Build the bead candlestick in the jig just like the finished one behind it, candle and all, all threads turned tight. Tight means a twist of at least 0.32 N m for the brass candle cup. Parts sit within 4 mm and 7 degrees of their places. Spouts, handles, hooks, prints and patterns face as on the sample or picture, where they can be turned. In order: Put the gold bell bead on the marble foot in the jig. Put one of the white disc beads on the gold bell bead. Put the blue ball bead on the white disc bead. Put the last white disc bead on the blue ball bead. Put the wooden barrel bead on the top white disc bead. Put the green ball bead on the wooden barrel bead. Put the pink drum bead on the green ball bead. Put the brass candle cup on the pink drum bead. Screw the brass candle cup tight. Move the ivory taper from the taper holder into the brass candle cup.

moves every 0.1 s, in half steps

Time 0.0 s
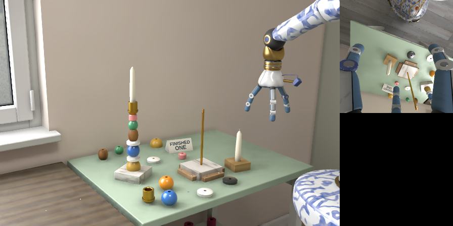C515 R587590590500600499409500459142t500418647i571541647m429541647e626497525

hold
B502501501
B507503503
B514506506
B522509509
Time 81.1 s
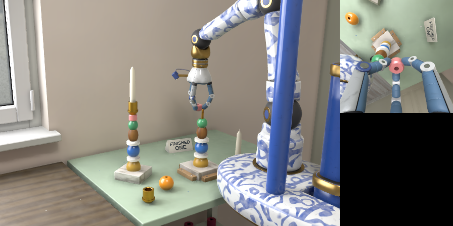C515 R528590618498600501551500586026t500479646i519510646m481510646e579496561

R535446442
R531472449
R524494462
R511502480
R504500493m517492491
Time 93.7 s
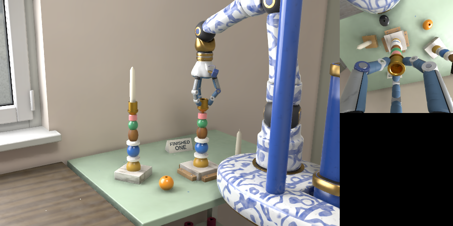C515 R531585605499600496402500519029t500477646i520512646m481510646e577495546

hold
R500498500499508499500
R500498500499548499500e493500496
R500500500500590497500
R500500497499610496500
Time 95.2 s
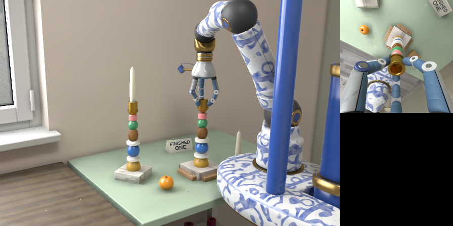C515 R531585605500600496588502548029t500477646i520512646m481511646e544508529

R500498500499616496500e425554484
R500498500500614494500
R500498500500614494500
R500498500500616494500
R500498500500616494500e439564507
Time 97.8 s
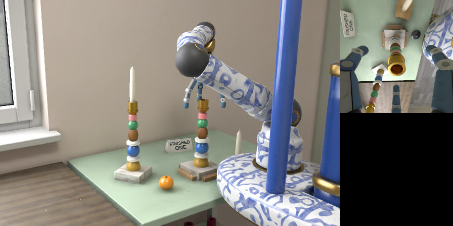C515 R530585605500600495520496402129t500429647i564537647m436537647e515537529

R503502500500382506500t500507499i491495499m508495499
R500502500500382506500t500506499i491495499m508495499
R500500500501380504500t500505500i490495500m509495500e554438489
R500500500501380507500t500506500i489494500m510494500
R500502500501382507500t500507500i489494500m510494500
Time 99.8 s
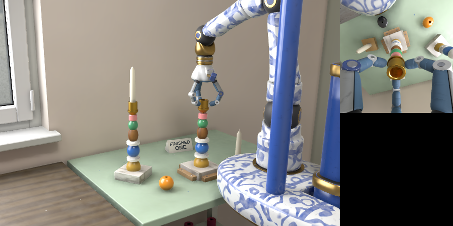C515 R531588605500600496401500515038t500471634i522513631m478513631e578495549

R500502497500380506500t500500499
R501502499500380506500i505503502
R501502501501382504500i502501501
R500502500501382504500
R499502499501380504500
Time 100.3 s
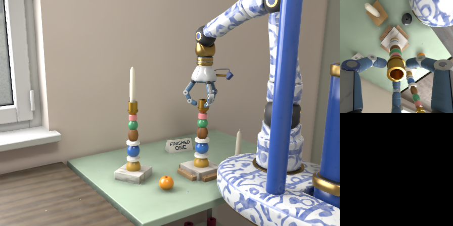C515 R531589605499600496432496427044t500470633i526515633m474515632e579495549

R500502500500406503500
R500500500500454500500
R500498500500488500500
hold
hold
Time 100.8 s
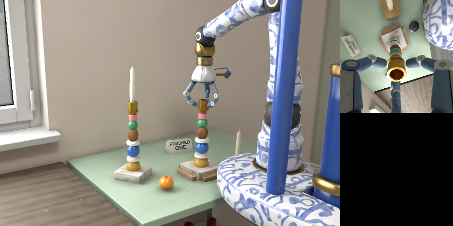C515 R531589605500600496468496405044t500470633i526515633m474515632e579495550

Rt500503500i496498500m504497500
R500500500500500500500
Rt500506500i496498500
Rt500505500i496498500m504498500
Rt500504500i496497500m504498500
Rt500498500i500500499
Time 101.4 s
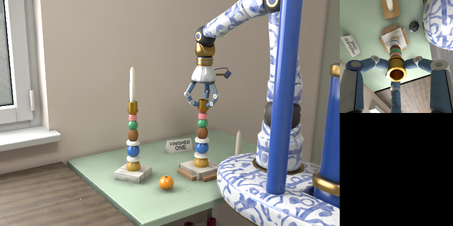C515 R531589605500600496468496405033t500475633i522512633m479512633e579495550

Rt500503497i494497496m505497497
Rt500508495i488493493m511494493
Ri488493493
Ri489494494
R500500500500526500500
R500500500500572497500
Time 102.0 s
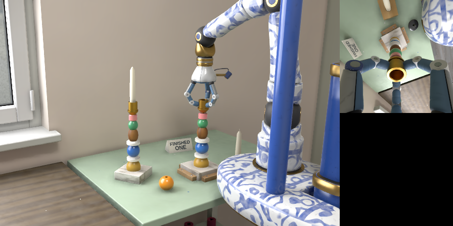C515 R531589605499600496456496411031t500476632i521511632m480511632e579495550

R500498500499606496500e493500496
R500500500499616496500m510494494
R500500500500620494500t500509495i487493492m512493492
R501500499500620494500t500510495i485492491m513492491
R501500499499618496500m514492491
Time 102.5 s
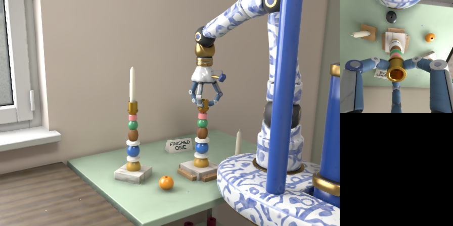C515 R531589605500600496400500495030t500476632i521511632m480511631e578495549

R501498499500620497500
R501500499499620496500
R501500499500620494500e492500494
R500500500500620494500
R499500499500618494500e482502484
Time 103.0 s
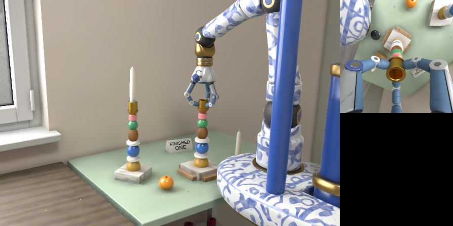C515 R531589605500600496441503580030t500476632i521511632m480511631e577495548

R500500500499618496500
R501500499499620496500
R501500499499620496500e439514456
R499500499500618494500
R499500499500618494500
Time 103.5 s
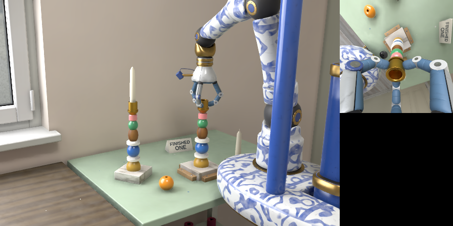C515 R531589605500600496552504585030t500476632i520511631m480511632e564498539

R499500499500618494500
R499500499500620494500
R499500499499618496500
R499502499499618496500t500510494m514491490
R500502500500618494500
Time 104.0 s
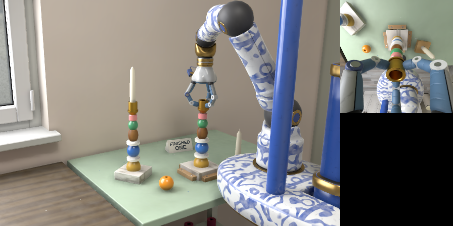C515 R531589605499600496600501494030t500476632i520511631m480511632e543509529

R500502500500620494500e421560483
R500502500499620496500
R500502500499592496500
R500502500497546497500
R500502500499512499500
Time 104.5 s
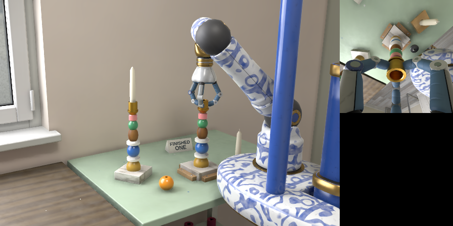C515 R531589605499600496569498427030t500476632i520511631m480511632e528521526

hold
hold
R500500500500500500500
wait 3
Rt500506497i491495496m509494495
Rt500501499i498499499m502499499
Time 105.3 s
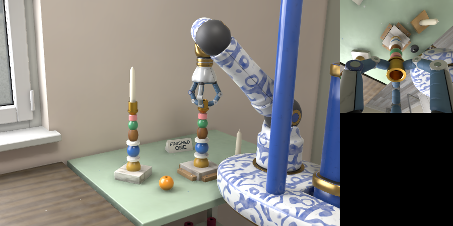C515 R531589605499600497568498427032t500476632i521512632m479511632e528521526

Rt500499500i501500500m499500500
Rt500498500i501501500m499501500
Rt500498500i501501500m499501500
Rt500498500i502501500m498501500
Rt500496500i504502500m496503500
Ri504502500m496503500
hold
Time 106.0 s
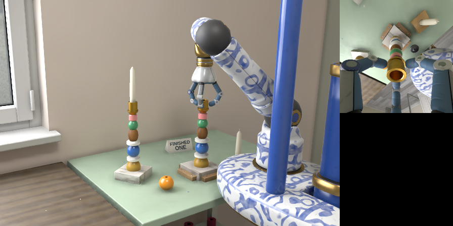C515 R531589605499600496568498427042t500471632i526514632m474515632e528521526

Rt500499501i501501501
R500500500499482501500
R500500500499436501500
R501500501499398504500
R501498501500384506500
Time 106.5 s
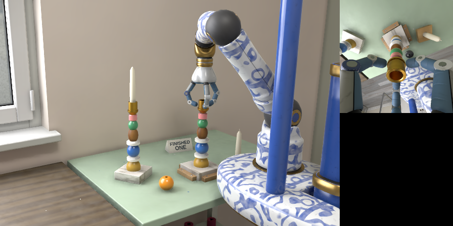C515 R531589605500600495591498460044t500470633i526515633m474515632e535515527

R500498500500382506500e569448516
R500500500501382504500
R500500500501384504500
R500498500500382506500
R500498500500382506500
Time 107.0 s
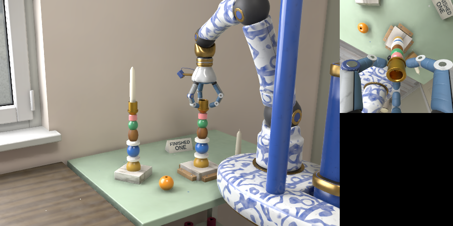C515 R531589605499600496572504570044t500470633i526515633m474515632e555502534

R501500501500382506500
R501500501500384506500
R499498501500384506500e565484545
R499498501501384504500
R500500500501382504500
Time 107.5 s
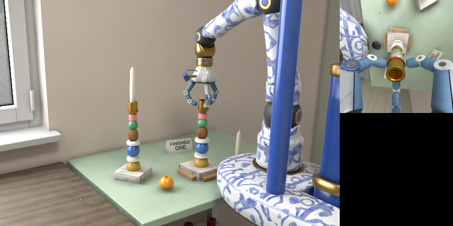C515 R531589605499600496473504596044t500470633i526515633m474515632e574496546

R501500499501382504500
R500500500500382503500
R499498499500382503500
R501498501499384504500
R500498500500382506500
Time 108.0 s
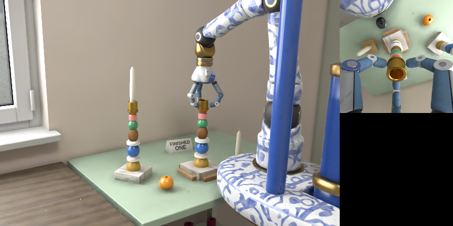C515 R531589605500600495405501532044t500470633i526515633m474515632e578495549

R500500500501382504500
R500500500501382504500
R500500500500382503500
R500500500499382504500
R500500500500382506500
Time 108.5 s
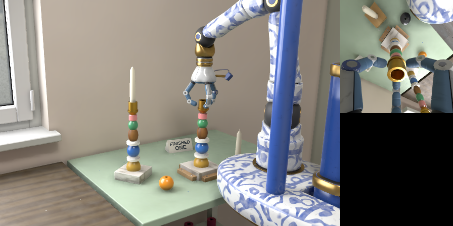C515 R531589605500600495427496432044t500470633i526515633m474515632e579495551

R500498500501382504500
R501498499501382504500
R500500500501382504500
R500500500500382506500
R500500500500400503500
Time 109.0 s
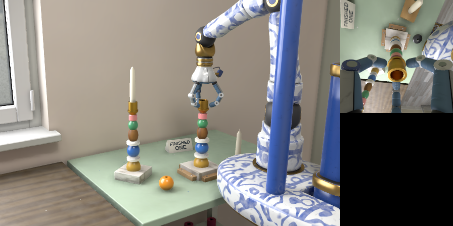C515 R531589605499600496526496403044t500470633i526515633m474515632e579495550

R500500500500444503500
hold
R500498500500498500500
hold
R500500500
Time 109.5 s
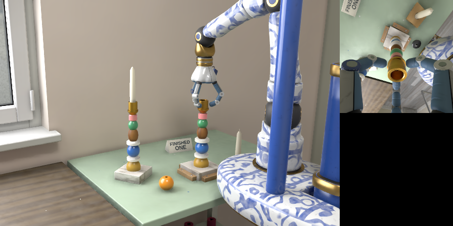C515 R531589605499600495549496413044t500470633i526515633m474515632e579495550

Rt500506500i496498500m504498500
hold
Rt500505500i495497500m504498500
Rt500504500i495497500m504498500
Ri498499500m504498500
Rt500499500i498499499m501499500
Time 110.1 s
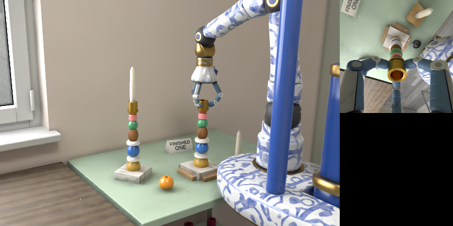C515 R531589605500600495549496413033t500476633i522513633m478513633e579495550

Rt500503497i492495495m507496496
Rt500507495i487493492m511493493
R500500500500518500500
R500498500500560497500m510494494
R500498500501598496500
R499498501500616494500t500507496i488493493m510494494
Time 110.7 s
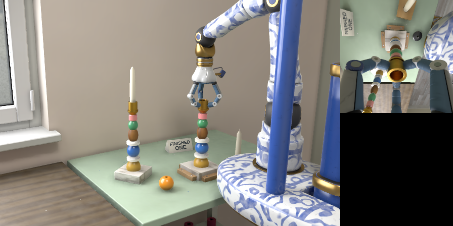C515 R531590605500600496501496400031t500477632i521511632m480512632e579495550

R500498500499618496500t500508496i487492492m512493493
R499498501499616496500t500509494i485492490m513492491
R500498500500616494500t500510494i484492489m513491491
R500498500499618496500
R500498500500618497500
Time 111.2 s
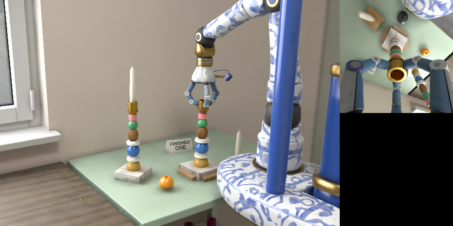C515 R531590605500600496419497442030t500477632i521511632m480512631e580495550

R500498500499616496500
R500498500499616496500
R499498501499618496500
R500498500500618494500
R500498500499618496500
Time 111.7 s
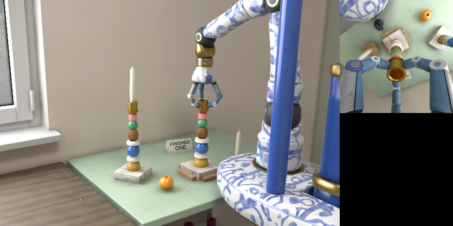C515 R531590605500600496415502552030t500476632i521510632m480512631e579495550

R500498500499618496500
R500498500499616496500
R499498501499616496500
R499498501499618496500
R500498500499618496500
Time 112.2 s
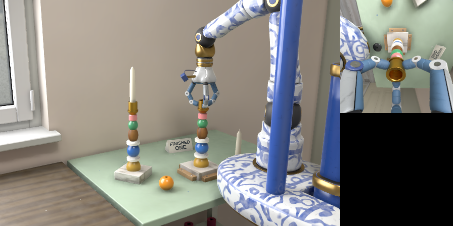C515 R531590605500600496505504600030t500476632i520510632m480512631e580495551

R500498500499616496500
R500498500499616496500i484494491m513491492
R500498500500616497500e494500494
R500498500501618496500
R500500500500618494500
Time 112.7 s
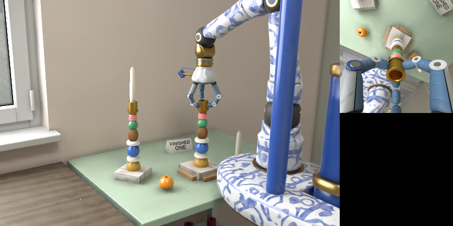C515 R531590605500600496584502554030t500476632i520511631m479511632e579495550

R500500500499616496500
R500498500499618496500
R500498500499618496500
R500500500499618496500e494500494
R500500500500600497500i486492491m514491490
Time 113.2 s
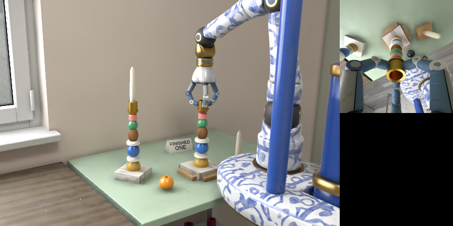C515 R531590605499600495588498452030t500477632i520511632m479512632e579495550

R500498500500556497500
hold
Rt500509495i486493492m512491492
Rt500507496i489495494m509492493
Rt500504498i493497497m506495497
Rt500501500i499499500m501499500
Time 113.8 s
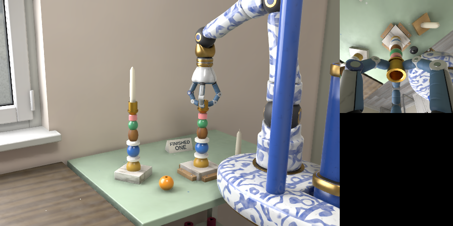C515 R531590605499600496574497432031t500476632i520511632m479512632e578495549

Rt500499500i501500500m500501500
Rt500499500m499501500
R500500500t500498499i501501499m499501499
Rt500497499i502501499m498501499
Rt500495500i505503500m496502500
hold
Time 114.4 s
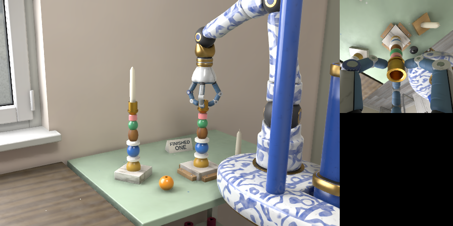C515 R531590605500600496574497432041t500471632i525514632m475514632e578495549

R500500500
Ri501501500
R500500500500482500500
R500500500500438503500
R500500500501402504500
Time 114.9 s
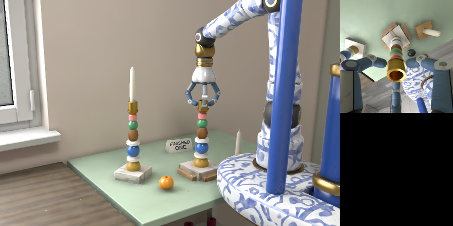C515 R531590605499600495590498456044t500469632i526515632m474515632e578495550

R500500500500386506500
R500498500499382504500
R500498500501382504500
R500500500501384504500
R499500499501384504500
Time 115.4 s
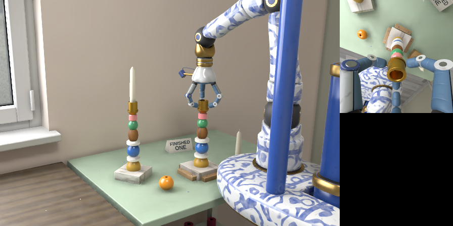C515 R531590605500600496582503557044t500469632i526515632m474515632e579495550

R501500501499382504500
R500500500499382504500
R500500500500382506500
R500498500501384504500
R500498500501384504500
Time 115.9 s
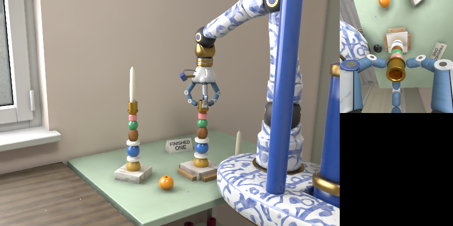C515 R531590605499600496489504599044t500469632i526515632m474515632e579495550

R500500500500382503500
R500500500499382504500
R500500500499382504500
R500500500501384504500
R500500500501384504500
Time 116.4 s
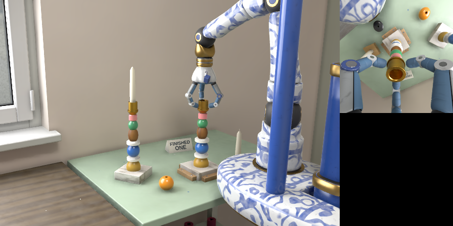C515 R531590605499600496408501538044t500469632i526515632m474515632e580495551

R500498500501384504500
R500498500499382504500
R500500500500382503500
R500500500501382504500
R501500499501384504500
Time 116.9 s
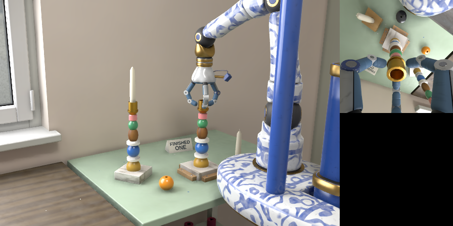C515 R531590605499600496422497438044t500469632i526515632m474515632e580495551

R501500499500384506500
R500500500499382504500
R501500501500382503500
R500498500501382504500
R500498500501384504500
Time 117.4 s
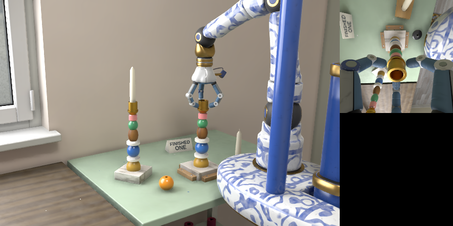C515 R531590605500600495517496402044t500469632i526515632m474515632e580495551

R500500500501402504500
R500500500500444503500
hold
R500500500500498500500
hold
Rt500503500i496498500m504498500
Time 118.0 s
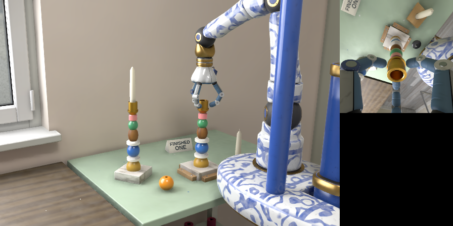C515 R531590605500600496550496414044t500470632i526515632m474515632e580495551

hold
Rt500504500i496498500m504498500
Rt500505500i496498500m504498500
Ri496498500m504498500
Rt500503500i501500500m504498500
Rt500499500i498499499m502499499
Rt500504497i491495495m508495495
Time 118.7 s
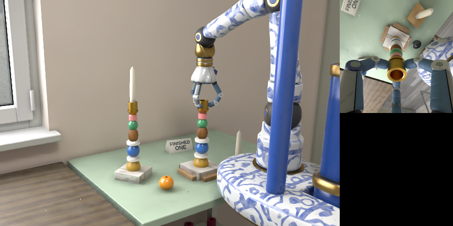C515 R531590605500600496550496413032t500475632i522512632m480512632e580495551

Rt500507496i487493493m511493493
hold
R501498501500518500500i489494494
R501498501500560497500
R500498500499598496500t500507496i489493493m511494493
R500498500499614496500t500508496i488493492m512494492
